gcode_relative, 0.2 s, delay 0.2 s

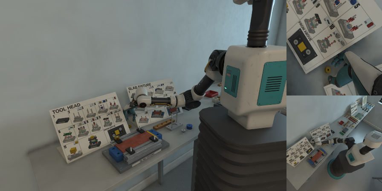R 451 -513 76, -7 -6 -100, 82 -57 -2, 37, tips 15 21 124, 24 72 125, 6 73 125, -10 40 66, -22 39 60. Base. Camera 489 625 664, -11 -93 -35, -99 13 -4

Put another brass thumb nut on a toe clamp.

G91 G1 X1.3 Y-1.7 Z-2.3 A0.2 B0.0 C0.4 S36.6
